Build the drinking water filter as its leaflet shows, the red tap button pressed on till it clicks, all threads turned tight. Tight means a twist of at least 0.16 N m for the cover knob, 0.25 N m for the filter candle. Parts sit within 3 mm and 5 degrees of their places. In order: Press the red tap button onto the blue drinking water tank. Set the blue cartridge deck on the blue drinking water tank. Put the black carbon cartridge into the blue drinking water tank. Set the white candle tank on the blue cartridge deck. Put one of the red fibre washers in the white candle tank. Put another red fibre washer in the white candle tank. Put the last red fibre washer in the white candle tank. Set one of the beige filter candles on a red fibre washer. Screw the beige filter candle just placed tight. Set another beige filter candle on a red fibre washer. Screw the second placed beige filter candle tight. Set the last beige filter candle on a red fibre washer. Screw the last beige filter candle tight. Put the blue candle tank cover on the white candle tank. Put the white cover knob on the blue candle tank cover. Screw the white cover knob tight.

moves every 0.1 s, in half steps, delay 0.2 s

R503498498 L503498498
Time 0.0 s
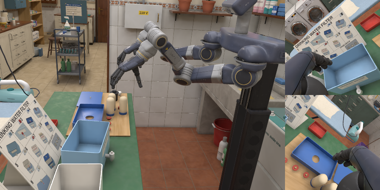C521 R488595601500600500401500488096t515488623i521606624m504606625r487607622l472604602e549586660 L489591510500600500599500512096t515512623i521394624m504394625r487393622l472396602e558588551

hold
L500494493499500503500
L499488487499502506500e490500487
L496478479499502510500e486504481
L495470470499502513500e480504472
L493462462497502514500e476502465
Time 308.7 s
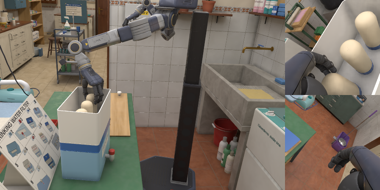C521 R481565757500600500401500483053t515513624i524581626m507581625r490540566l479539559e557570776 L448613519499600500416499554053t515487625i524419626m506420626r490460566l478461559e498537544

L504498502498504501500t501488498i499503499m500505498r500500498l501500499
L501498502498534501500t502476494i498509498m499511496r500500497l501500497
L503498501500572500500t502470492i498513497m499514495r500500497e542474474
L503498501500594500500t501472492r500500497l501500497
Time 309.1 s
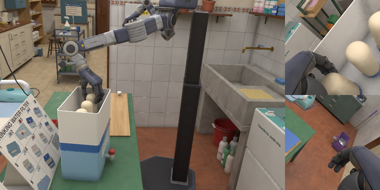C521 R481565757500600500402500483053t515513624i524581626m507581625r490540566l479539559e557570776 L448614520499600500410499543044t515483625i524424626m506424626r490459565l479461559e496539546

L504498500500600500500t501470491i499517496m500518494r500500497e564458470
L504496500498600501500r500500497l500499498
L503496498498600501500i499516497m500517495r500500497l500500498e575464477
L502496499500600500500
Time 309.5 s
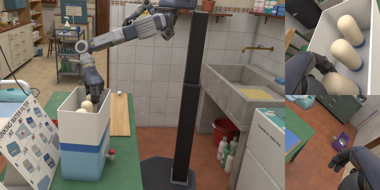C521 R481565757500600500402500483053t515513624i524581626m507581625r490540566l479539559e557570776 L448614520500600500445500584042t516481624i523424625m505424625r490460562l479461556e508532540

L502496499500598500500t501469491r500499497l500499498e577466487
L503496501498576501500
L502496499498544501500
L502496499501526502500t499469491r499499499l500499499
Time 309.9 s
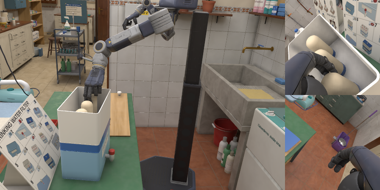C521 R481565757500600500402500483053t515513624i524581626m507581625r490540566l479539559e557570776 L448614520500600500527500596041t516482624i524425625m506425625r490459558l479460553e524524536

L502496499501522502500
L502496499498522501500e512490500
L502496499498524501500t498469491r500499499
L502496499500524500500
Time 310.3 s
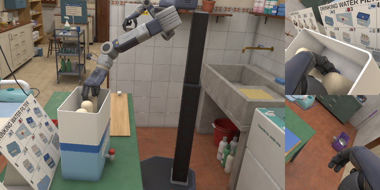C521 R481565757500600500402500483053t515513624i524581626m507581625r490540566l479539559e557570776 L448614520500600500552500586041t517481624i524425625m505425626r490458557l478459551e531523535

L502496499501524502500
L500496500499524503500t495469491
L500496500498524501500
L500496500500518500500
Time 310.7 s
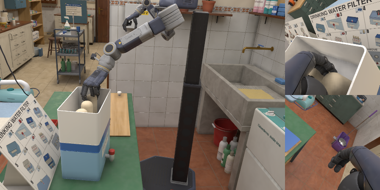C521 R481565757500600500402500483053t515513624i524581626m507581625r490540566l479539559e557570776 L449614520500600500566500575041t519482625i523425625m505426625r490457556l478458551e533521535

Lt493469491m501515495r500499500
hold
Lt491469490
hold
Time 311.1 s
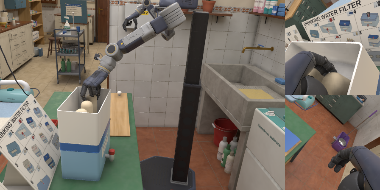C521 R481565757500600500402500483053t515513624i524581626m507581625r490540566l479539559e557570776 L449614519500600500574500568041t520482625i523425625m505426625r490457556l478458551e534519535

L501496502498508501500t490468490e498492501
L501496502498516501500e497484502
L501496502500516500500
Lt489468490i500515497m502514495
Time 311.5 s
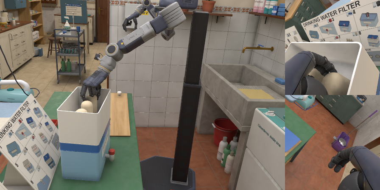C521 R481565757500600500402500483053t515513624i524581626m507581625r490540566l479539559e557570776 L448614519500600500575500566041t519482624i523425625m505426625r490457556l478458551e534519536

hold
hold
Lt488468490
Le515518498
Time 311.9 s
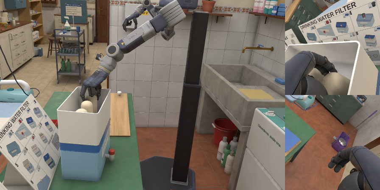C521 R481565757500600500402500483053t515513624i524581626m507581625r490540566l479539559e557570776 L449614519500600500578500563042t519482624i523425626m506426625r490457556l478458551e534517536

Le521532496
Lt492477494i500510498m500510497e520528497
Lt497493499i500503499m500503499
L501496502499506503500t502501500i500499500m500499500e498492501
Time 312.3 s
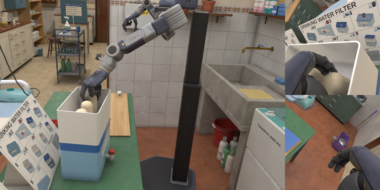C521 R481565757500600500402500483053t515513624i524581626m507581625r490540566l479539559e557570776 L449614519500600500578500563042t517482624i524425626m506426625r490457556l478458551e536521535

Lt502502500i500498500m500498500
L502494503500500500500t501502500i500496500m500496500
L502482503t500503500i500495500m500495500
L504464502t498503500i500497500m500496500r500500503l500501504
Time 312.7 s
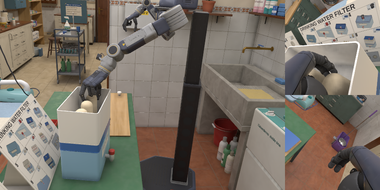C521 R481565757500600500402500483053t515513624i524581626m507581625r490540566l479539559e557570776 L448614519499600499579501561047t518486625i524423625m506424626r490457556l478458551e537521535

L507442500t497501500r500502506l500501503
L506428501r500501504l501502506e507442512
L504436502t498499500r500502505e509452511
L503458501t499499500l500500503e510480505
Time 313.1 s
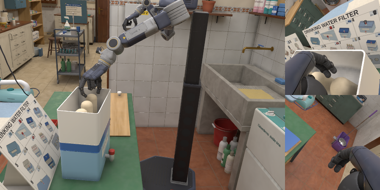C521 R481565757500600500402500483053t515513624i524581626m507581625r490540566l479539559e557570776 L448604520499600499579501562053t516488625i524420625m506420626r490458560l478460554e538516536

L503480501r500502503l500500502e510498501
L502494499r500500502
Lr500500502
hold
